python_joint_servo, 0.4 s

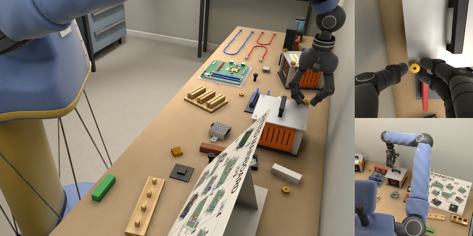R joints 114 16 -130 76 -63 30 2, 933 -126 138, 0 0 -100, -84 54 0, 20, tips 0 -22 177, 15 20 178, -15 21 178. Torso joints 649. Base. Camera 463 -979 662, 4 82 -57, 100 -4 1
arm.servo_j([1.989, 0.276, -2.264, 1.324, -1.103, 0.515, 0.028])
arm.gripper.move(0.020)
arm.move_thumb(0.000, -0.022, 0.177)
arm.move_index(0.015, 0.020, 0.178)
arm.move_middle(-0.015, 0.021, 0.178)
torso.move(0.649)
base.move(0.000, 0.000, 0.000)

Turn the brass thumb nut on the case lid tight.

arm.servo_j([2.066, 0.215, -2.433, 1.360, -0.920, 0.610, -0.744])
